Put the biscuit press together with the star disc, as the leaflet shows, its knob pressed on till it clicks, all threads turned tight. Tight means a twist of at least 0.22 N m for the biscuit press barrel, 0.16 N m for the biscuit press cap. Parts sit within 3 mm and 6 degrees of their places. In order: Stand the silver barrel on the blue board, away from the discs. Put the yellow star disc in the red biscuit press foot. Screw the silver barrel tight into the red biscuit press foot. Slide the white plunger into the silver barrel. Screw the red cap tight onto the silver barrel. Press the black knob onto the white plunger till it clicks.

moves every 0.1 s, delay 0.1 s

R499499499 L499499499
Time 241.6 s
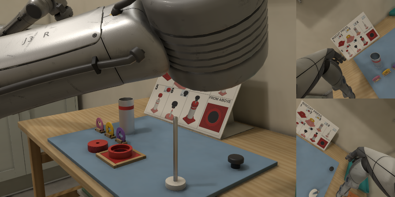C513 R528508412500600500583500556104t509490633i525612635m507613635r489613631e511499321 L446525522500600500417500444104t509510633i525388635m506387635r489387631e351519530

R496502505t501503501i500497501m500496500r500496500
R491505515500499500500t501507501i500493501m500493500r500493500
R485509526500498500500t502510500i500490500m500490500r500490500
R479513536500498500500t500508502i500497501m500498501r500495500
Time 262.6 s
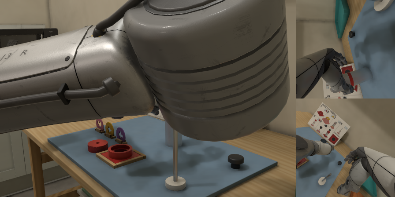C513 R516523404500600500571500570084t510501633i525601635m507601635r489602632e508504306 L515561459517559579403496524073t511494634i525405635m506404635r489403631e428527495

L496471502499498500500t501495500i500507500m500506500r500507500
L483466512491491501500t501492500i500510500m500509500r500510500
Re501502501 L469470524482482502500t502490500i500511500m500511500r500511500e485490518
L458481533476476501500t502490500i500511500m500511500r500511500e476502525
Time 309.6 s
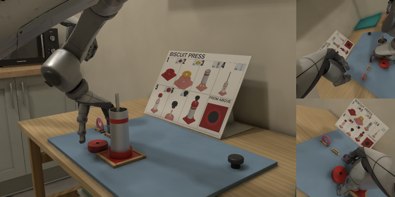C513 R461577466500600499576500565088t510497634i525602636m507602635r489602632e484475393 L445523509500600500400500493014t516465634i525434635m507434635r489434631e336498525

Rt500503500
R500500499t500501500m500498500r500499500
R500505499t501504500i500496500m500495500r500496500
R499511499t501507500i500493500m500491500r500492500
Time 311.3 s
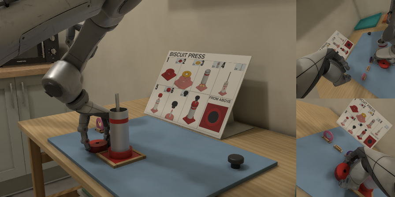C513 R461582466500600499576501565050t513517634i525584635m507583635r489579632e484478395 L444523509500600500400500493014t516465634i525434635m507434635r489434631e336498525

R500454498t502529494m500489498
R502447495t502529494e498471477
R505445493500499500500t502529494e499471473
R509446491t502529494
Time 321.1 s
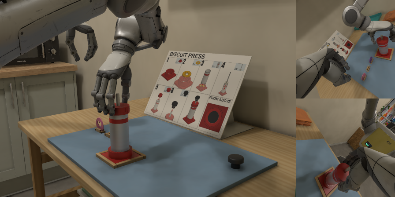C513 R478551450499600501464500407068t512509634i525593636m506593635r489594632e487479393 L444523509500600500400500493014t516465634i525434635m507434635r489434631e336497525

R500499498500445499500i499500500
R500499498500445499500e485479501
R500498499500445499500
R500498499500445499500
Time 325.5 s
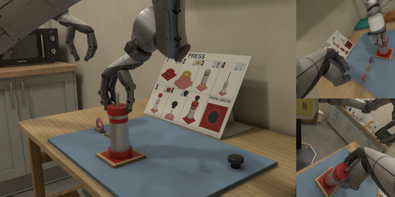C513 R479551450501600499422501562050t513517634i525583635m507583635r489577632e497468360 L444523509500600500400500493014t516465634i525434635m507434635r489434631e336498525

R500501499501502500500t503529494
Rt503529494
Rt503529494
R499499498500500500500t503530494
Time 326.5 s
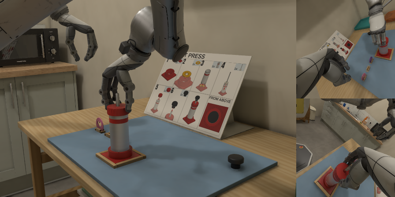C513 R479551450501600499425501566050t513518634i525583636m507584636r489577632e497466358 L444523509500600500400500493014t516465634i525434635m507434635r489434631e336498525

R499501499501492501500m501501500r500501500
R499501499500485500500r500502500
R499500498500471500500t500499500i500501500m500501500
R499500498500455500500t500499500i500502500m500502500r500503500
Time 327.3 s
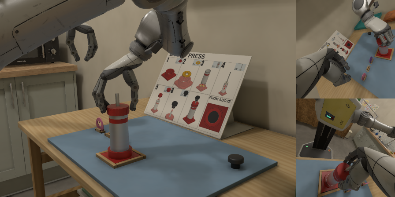C513 R479552450500600501401500488064t512510634i525591636m507591636r489585632e497477375 L445523509500600500400500493014t516465634i525434635m507434635r489434631e336498525

R499499498499445499500m500499500e477508542
R500499498500445499500i499500500
R500498499500445499500t500501500
R500499499499445499500e477491522
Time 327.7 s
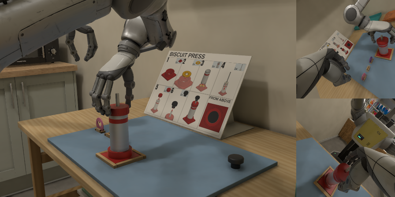C513 R478552450499600501440501420069t512508634i525593636m506593636r489593632e488480391 L444523509500600500400500493014t516465634i525434635m507434635r489434631e336498525

R500499498499445499500
R499498498499445499500
R500498499500444499500
R501499499500444499500e490478492
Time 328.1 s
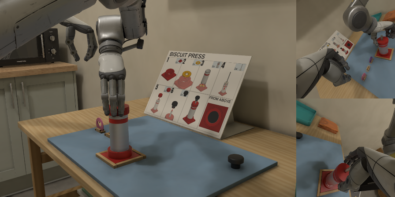C513 R478552450499600500517500401068t512509634i525593636m506593636r489593632e481474396 L444523509500600500400500493014t516465634i525434635m507434635r489434631e336497525

R501498499500445499500
R500498499500445499500
R500498499500445500500
R500499499500445500500e512486469
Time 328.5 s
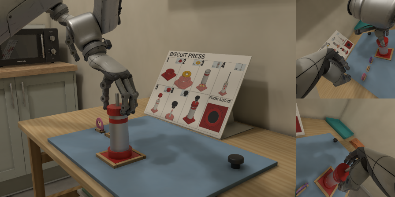C513 R479552450500600500584500445068t512509634i524593636m506593636r489593632e479465390 L444523509500600500400500493014t516465634i525434635m507434635r489434631e336498525

R500498499501445500500
R499498499501445500500
R499499499501446500500
R500499499501447500500e527510454
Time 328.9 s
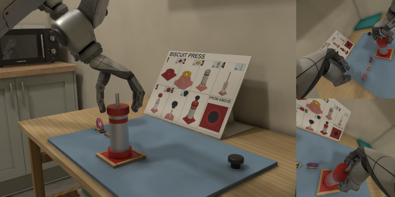C513 R479552450500600499597500524068t512509634i524593636m506593636r489593632e487461374 L444523509500600500400500493014t516465634i525434635m507434635r489434631e336498525

R500498499501464500500
R500498498501485500500
R499499499
hold
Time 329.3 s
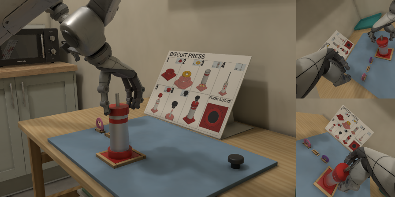C513 R479552450501600499572500569068t512509634i524593636m506593636r489593632e494464361 L445523509500600500400500493014t516465634i525434635m507434635r489434631e336498525

Rm500499500r500499500
R500499498500501501500t501504500i500496500m500495500r500496500
R500499498500503501500t501507500i500493500m500492500r500492500
R500500499500508500500t502510500i500490500m500490500r500490500
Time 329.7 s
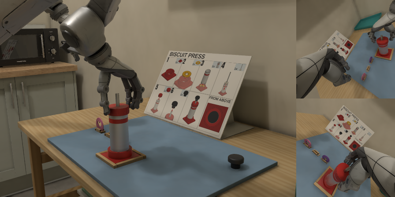C513 R479552450500600500572500569066t512509634i524592636m506592636r489592632e494464361 L444523509500600500400500493014t516465634i525434635m507434635r489434631e336498525

R500500499500515499500t502511500i500489500m500494500r500494500
R499499499500529500500t500498500i500495500m500494500r500495500
R499500499500543500500t500502499i500498499m500498499r500495500
R499500499500551500500t501514498i499493498m500496498e475497546
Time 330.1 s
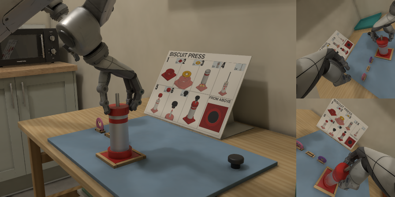C513 R479552450500600500587500550053t513514634i525584636m506584636r489583632e491462367 L444523509500600500400500493014t516465634i525434635m507434635r489434631e336498525

R499499499500554499500t502527496i499488498m500494498
R500499498499554499500t502531494i499485497m500492498
R500499498499554499500t502530494i499483497m500490498
R500500498500554500500t502529494i499482497m500489498r500498500e489517531
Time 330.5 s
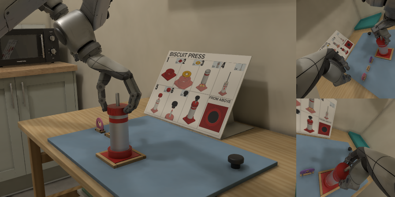C513 R479552450499600500597501475051t513516634i525584635m507583635r489578632e482463384 L444523509500600500400500493014t516465634i525434635m507434635r489434631e336498525

R499500498500554500500t502529494
R499500498499553500500t502529494i498482497
R500500499499553500500t502529494
R500500499499554499500t502529493
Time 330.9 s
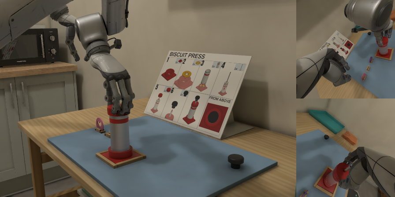C513 R478552450499600500551501414050t513516634i526583635m507583636r489576632e479470394 L444523509500600500400500493014t516465634i525434635m507434635r489434631e336498525

R500500498500554499500t502529493e510521504
R500500498500553500500t502529493
R500500498500552501500t502529494
R500500498500544501500t502529494
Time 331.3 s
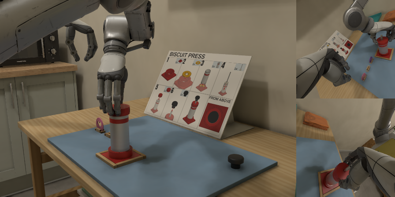C513 R478552450500600501475501403050t513516634i525583635m507583636r489576632e484478395 L444523509500600500400500493014t516465634i525434635m507434635r489434631e336498525

R500499498500533501500t502529494
R500499498500525501500t502529494e509503491
R499500498500523500500t502529494
R499500498500523500500t503529494
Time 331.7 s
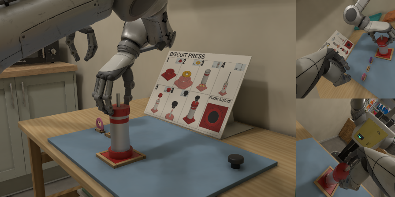C513 R478552450500600501430500429050t513516634i525583635m507583636r489576632e490481389 L445523509500600500400500493014t516465634i525434635m507434635r489434631e336498525

R500499498500524501500t503530494
R500499498500524501500t503530494
R500500498500523501500t503530494
R499500498500523501500t503529494
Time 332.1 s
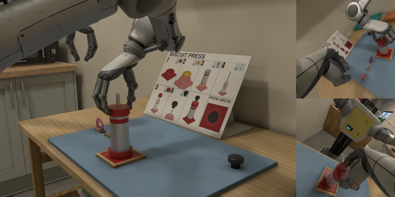C513 R478552450501600500410501457050t513516634i525583635m507583636r489576632e494480383 L445523509500600500400500493014t516465634i525434635m507434635r489434631e336498525

R500500498500523501500t503530494
R500500498500524501500t503530494
R499499498500524501500t503530494e506494482
R499499498501523501500t503530494
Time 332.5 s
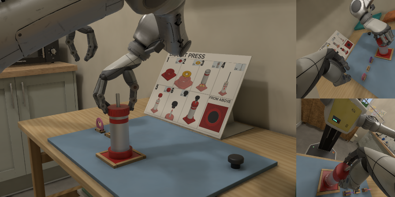C513 R478552450501600500401501489051t513516634i525583635m507583636r489576632e497478375 L444523509500600500400500493014t516465634i525434635m507434635r489434631e336498525

R500500498501523501500t503530494
R500500498500524501500t503530494
R499500498500524500500t503530494
R499500498501519500500t503530494
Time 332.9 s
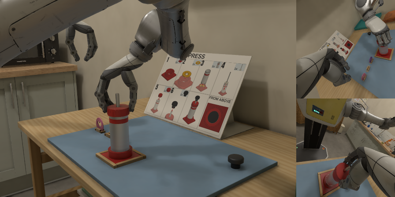C513 R478552451500600500403500522051t513516634i526583636m507583636r489576632e499475367 L444523509500600500400500493014t516465634i525434635m507434635r489434631e336497525

R499500497501514501500t503530494
R499499498500497500500t503530494m499493498
Rt503530494
Rt503530493m500494498
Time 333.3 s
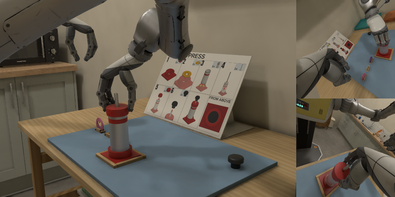C513 R478552451502600500405501532048t513517634i525583636m506579635r489576632e499473365 L444523509500600500400500493014t516465634i525434635m507434635r489434631e336498525

Rt503529493i498481496
Rt503529493
Rt502520497i499487498m500495499
Rt500506500i500496500m500498500
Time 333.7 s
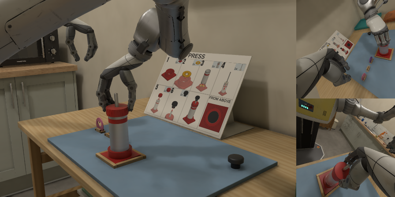C513 R478552451502600500406501533048t513517634i525584636m506580635r489576632e499473365 L444523509500600500400500493014t516465634i525434635m507434635r489434631e336498525

R500499498t500499500i500499500m499500500
Ri500501500m500501500r500501500
R500496498t500499500r500502500
R499485498i500501500m500501500
R500472499500498500500t500497500i500503500m500503500r500504500
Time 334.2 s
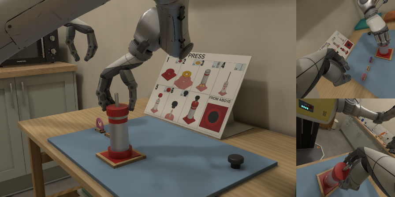C513 R478551451501600500405501533053t513514634i525586636m506582635r489578632e499473365 L445523509500600500400500493014t516465634i525434635m507434635r489434631e336498525

R501465498500489500500t499495500i500506500m500508500r500509500
R504467497500478500500t499493500i500509500m501511500r500515500
R508478497500465500500m501510500r500514500
R511489497500456500500i499503500e490513541
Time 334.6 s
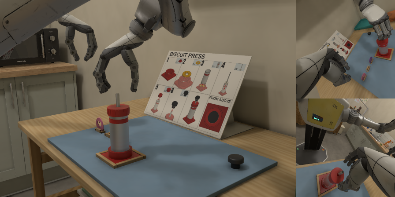C513 R480537450501600501401501511067t512509634i525593636m506591636r489590632e496470366 L444523509500600500400500493014t516465634i525434635m507434635r489434631e336497525

R511496497499452500500e487514544
R511497495499451499500e486513541
R512498494499451499500e485511536
R514499494499451499500e484507531
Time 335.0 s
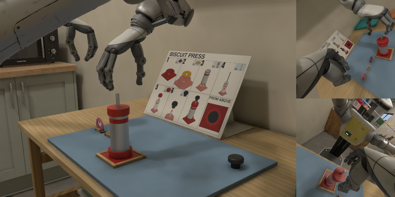C513 R485535449500600502417501444071t511507634i524595636m507595636r489595632e492474381 L444523509500600500400500493014t516465634i525434635m507434635r489434631e336497525

R516500494499451499500e484502524
R518501494499451499500e483494517
R521501493499452499500e480483511
R523501492499452499500e484480502
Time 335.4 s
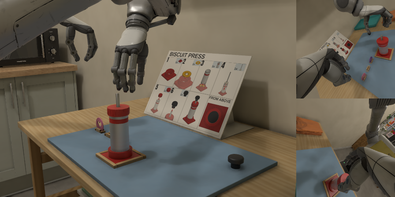C513 R492536447499600502474501403071t511507634i524595636m507595636r489595632e486474390 L445523509500600500400500493014t516465634i525434635m507434635r489434631e336498525

R529503490500451499500e494483492
R537507488500452499500e503487483
R546511486500457499500
R552514485500465499500
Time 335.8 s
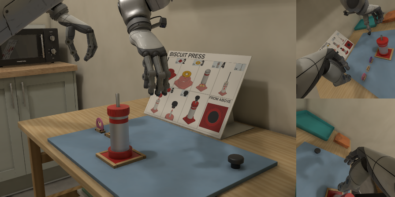C513 R506538443499600501542501409071t511507634i524595636m507595636r489595632e483466386 L444523509500600500400500493014t516465634i525434635m507434635r489434631e336497525

R555518484500476499500
R554521484500486498500
R553526485500493498500
R551529485
